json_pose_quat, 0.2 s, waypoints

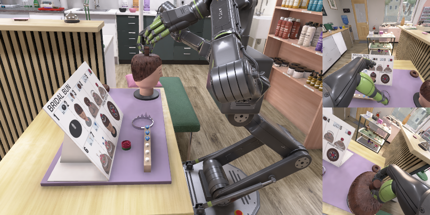R 411 -206 1001, 1 16 -99, 100 -4 0, 19, tips 13 28 123, 23 62 125, 6 62 126, -10 43 56, -22 42 51. L 358 148 1139, 30 -52 -80, -92 -37 -10, 96, tips 15 12 123, 21 -106 124, 4 -106 125, -13 -107 122, -28 -104 102. Base. Camera 415 928 1285, -7 -88 -47, -100 6 3
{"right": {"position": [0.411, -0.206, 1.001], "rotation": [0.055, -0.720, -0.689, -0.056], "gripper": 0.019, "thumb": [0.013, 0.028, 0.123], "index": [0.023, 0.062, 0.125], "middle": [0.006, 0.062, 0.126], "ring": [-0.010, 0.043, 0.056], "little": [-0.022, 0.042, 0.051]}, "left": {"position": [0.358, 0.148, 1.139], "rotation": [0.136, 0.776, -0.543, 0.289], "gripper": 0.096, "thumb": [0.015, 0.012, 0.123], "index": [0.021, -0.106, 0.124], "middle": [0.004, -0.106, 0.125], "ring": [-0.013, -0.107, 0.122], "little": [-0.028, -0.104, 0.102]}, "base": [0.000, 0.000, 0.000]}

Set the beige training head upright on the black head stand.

{"right": {"rotation": [0.056, -0.721, -0.689, -0.056], "gripper": 0.005, "thumb": [0.013, 0.027, 0.124], "index": [0.023, 0.063, 0.125], "middle": [0.006, 0.063, 0.126], "little": [-0.021, 0.042, 0.051]}, "left": {"position": [0.358, 0.148, 1.140], "rotation": [0.136, 0.776, -0.543, 0.290]}}
